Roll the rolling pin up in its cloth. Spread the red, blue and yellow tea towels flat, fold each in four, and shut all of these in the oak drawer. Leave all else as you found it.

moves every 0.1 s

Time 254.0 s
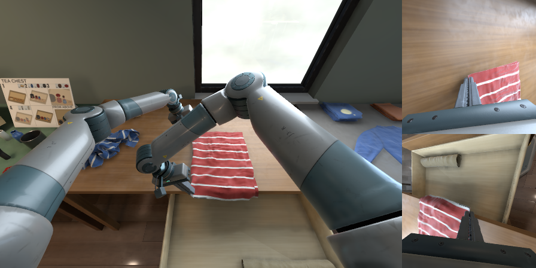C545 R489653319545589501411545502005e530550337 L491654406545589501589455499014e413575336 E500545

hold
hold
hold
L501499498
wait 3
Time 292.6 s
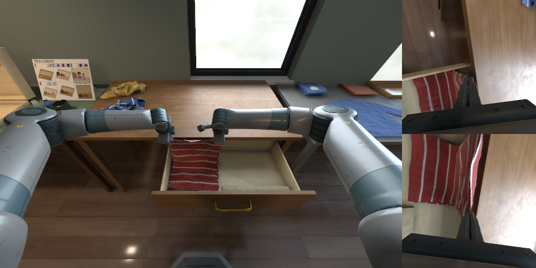C545 R520656393501591541501459591003e594572331 L457656394500591541501459591003e386570327 E500545

R501514494497500500500 L501513494498500500500
R501521491496500500500 L501521491496500500500
R500525485494500500500 L500526486494500500500
R500528478492500500500 L500528479492500500500
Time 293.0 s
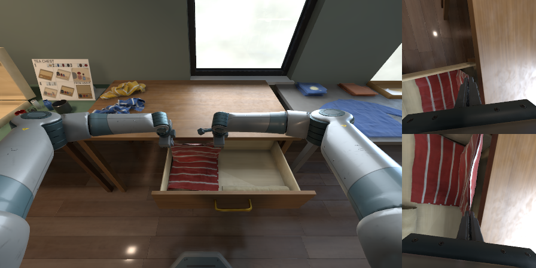C545 R520662390501593536501464593003e594576331 L457663391500593536501464593003e387573327 E500545

R500526472491500500500 L500527471491500500500
R500523465490500501500 L500523465490500500500e501509498
R500521462490500501500 L500520462490500500500e500507498
R500521462490500500500 L500520462490500500500
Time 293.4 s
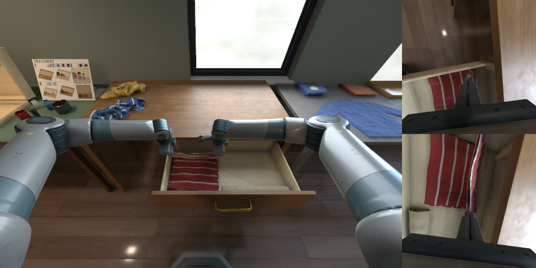C545 R520671379500597526501474597003e594581329 L457671381501597526501474597003e386576325 E500545

R501523463490500500500 L500523463490500500500
R500524465491500500500e498512497 L500524465491500500500
R501525467492500500500 L500526467492500500500
R501527468492500500500 L500527468492500500500
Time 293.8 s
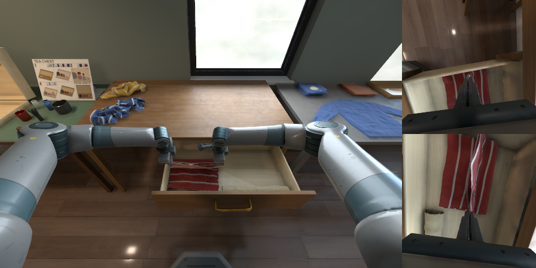C545 R520680368500599515501485599003e594585328 L457680369500599515501485599003e386581324 E500545

R500529469492500500500 L500528470492500500500
R500530472493500500500 L500530471493500500500
R500530474495500500500 L500530474495500500500
R500528477496500500500 L500529477496500500500
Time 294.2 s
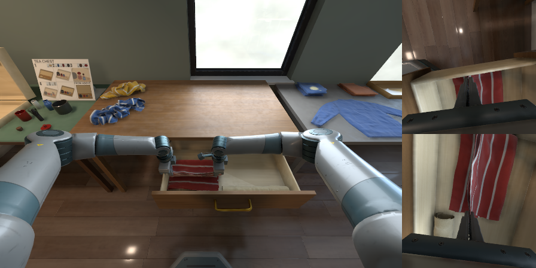C545 R520690358500600507501493600003e594591326 L457690359500600507501493600003e386587322 E500545

R500525481497500500500 L500525481497500500500
R501521486497500500500 L501520485497500500500e506511499
R501515490 L501514490e505506500
hold
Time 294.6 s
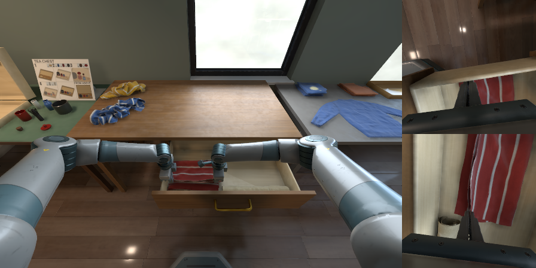C545 R520698353500600503502497600003e593596324 L457698354500600504501496600003e388591321 E500545

hold
L500500499
hold
hold
R500499499500500500523 L500499499500500500523
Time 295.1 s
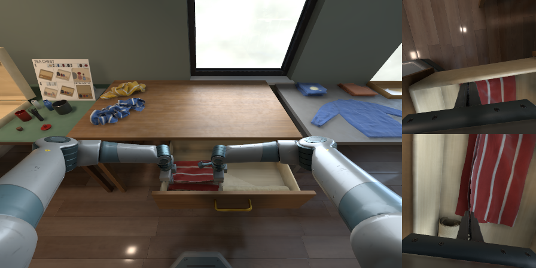C545 R520699352500600503501497600003e593597324 L457699353500600503501497600003e388591321 E500545

hold
hold
hold
hold
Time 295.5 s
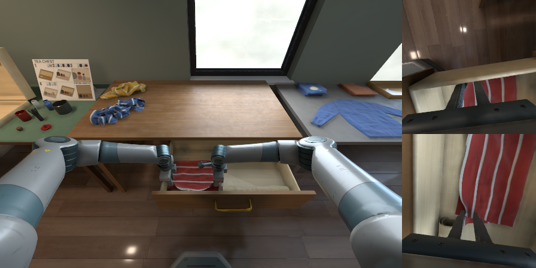C545 R519699352500600503501497600026e593597324 L457699353500600503501497600026e388591321 E500545

hold
R500493495499500500500 L501493495499500500500
R500487490498500500500 L501487490498500500500
R500479483498500500500 L500478483497500500500
R501473479498500500500 L499473478
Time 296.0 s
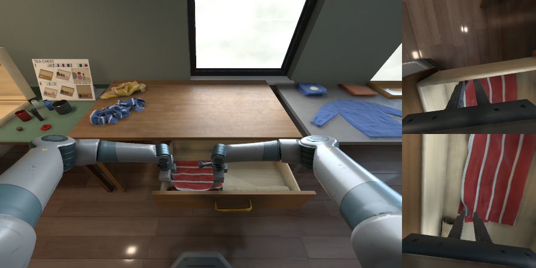C545 R519696349500600502501498600026e594595324 L457696351500600502501498600026e386590321 E500545

R501465483498500500500e509481505 L500465483498500500500
R501458491 L500459491
R500454498 L500454498
R500453500 L500453501
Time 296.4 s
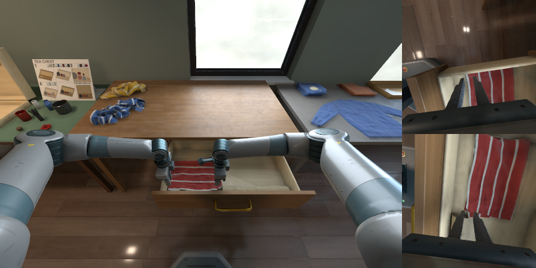C545 R519682345500600500502500600026e598588326 L457683347501600500501500600026e382583321 E500545

R500453502 L500453502
R500453503 L500453503e496471506
R500454507 L500453506e498472506
R500454510 L500454509e499472506
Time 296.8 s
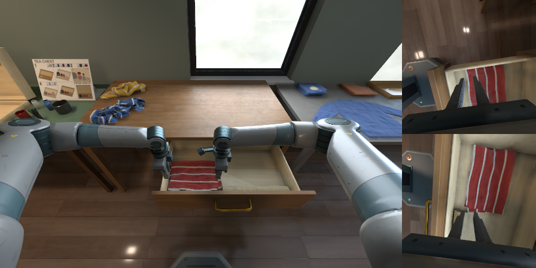C545 R519666347500600500501500600026e600579328 L456667348500600500501500600026e379573322 E500545

R501455513 L501455513
R500456515 L500456515
R500458517 L501458518
R500462517 L500461518
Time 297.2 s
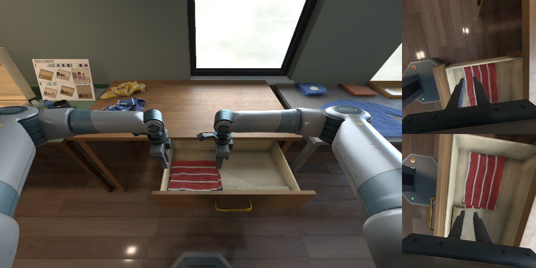C545 R519651352500600500501500600026e600570330 L457652353501600500501500600026e379565324 E500545

R500468515 L501468516
R500476512e497482504 L500476512
R500485507e497489503 L500485507
hold
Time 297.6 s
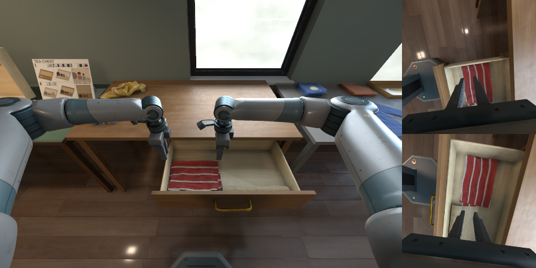C545 R519642357500600500501500600026e599564331 L457643358501600500501500600026e380560325 E500545

hold
L501499499
hold
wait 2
R501494501500503500524 L497492500500498500524
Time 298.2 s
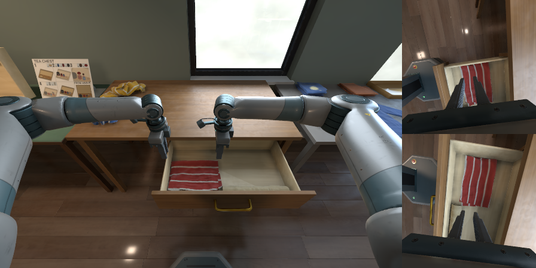C545 R519642357500600500501500600026e599564331 L457642358500600500501500600026e380560325 E500545

R502488503500506500500 L493483501500495500500
R502479507500511500500 L488471503500492500500
R502474509500514500500 L484463504500489500500
R501471512500517500500 L481458506500487501500e490477494
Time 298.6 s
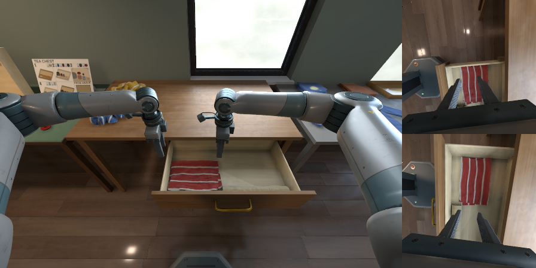C545 R520636359500600500512500599050e600561331 L453634359501600500493500600050e377556323 E500545

R501472513500518500500e497490502 L480457509500486500500e490475493
R501474514500519500500e495485503 L480460511500486500500
R501478515500520500500e494488503 L480464512500486500500
R499480516500520500500 L481467514500487501500
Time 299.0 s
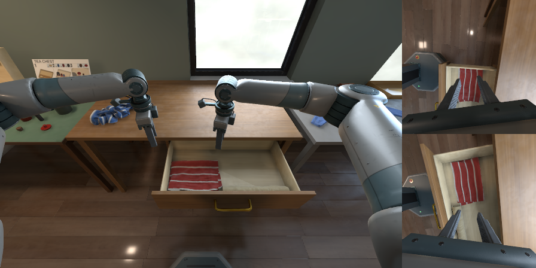C545 R520628364500600499534501594050e599556332 L446621363501600500477500597050e373548320 E500545

R498482516501520500500 L480469516500488501500
R497484517501519500500 L481471519500488500500
R496486518500519500500 L481474521500488500500
R494488518500518500500 L482477523500489500500
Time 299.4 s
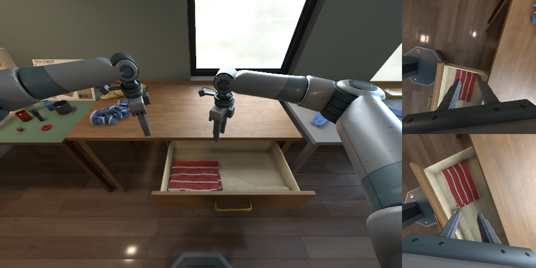C545 R519623371500600500555500583050e596554333 L440611370501600500463501593050e371543319 E500545

R493490518500518500500 L483481523500490501500
R494493515501515500500 L486485520500491501500
R495496511501511500500 L490489516501493500500
R498498506501507500500 L494493509501496500500
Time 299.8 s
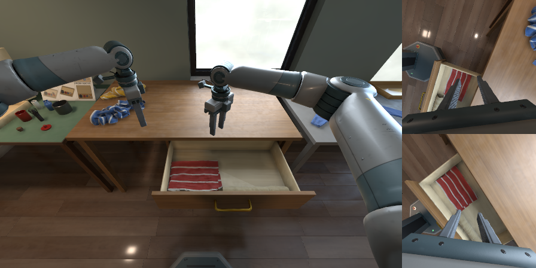C545 R517620376500600500570500572050e591553335 L434606377500600499453501588050e372541319 E500545

hold
R500499500500501500500
hold
R501499499
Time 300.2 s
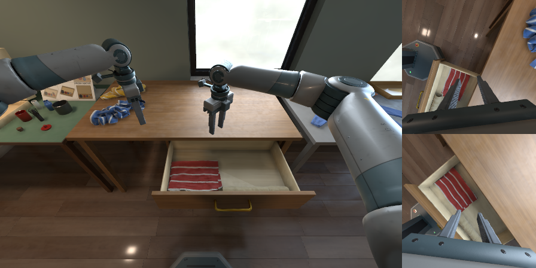C545 R517620377500600500572500570050e591553335 L433605379500600500451500587050e372541319 E500545

hold
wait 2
L502499499
hold
hold
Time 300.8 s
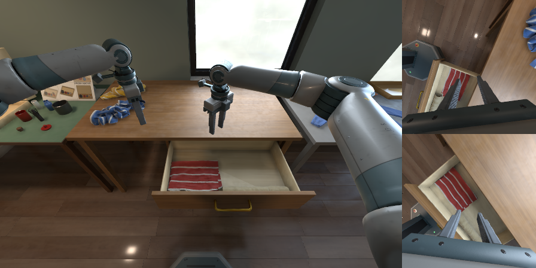C545 R517620377500600500572500570050e591553335 L434605379500600500451500587050e372541319 E500545

hold
hold
B502503500
B507509500
B512517500
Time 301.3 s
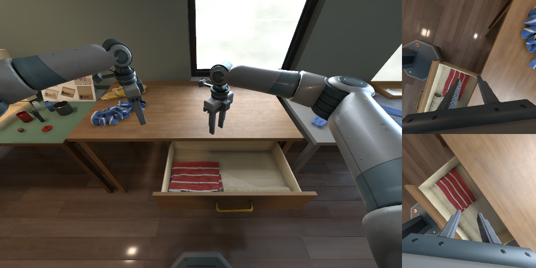C545 R516620378500600500572500570050e590553335 L433605379500600500451500587050e372541319 E500545

B517524500
B521530501
B525535501
B529540501
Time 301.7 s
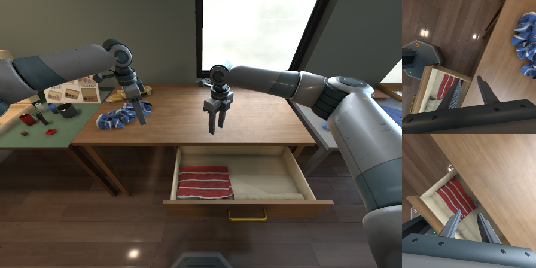C545 R517620377500600500572500570050e593553334 L434606379500600500451500587050e375541318 E500545

B532545500
B535549501
B537552501
B539555501
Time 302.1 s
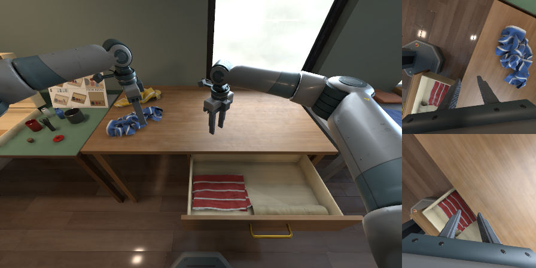C545 R517620377500600500572500570050e593553333 L434606379500600500451500587050e375541317 E500545

B540557501
B541557501
B541557501
B540557501
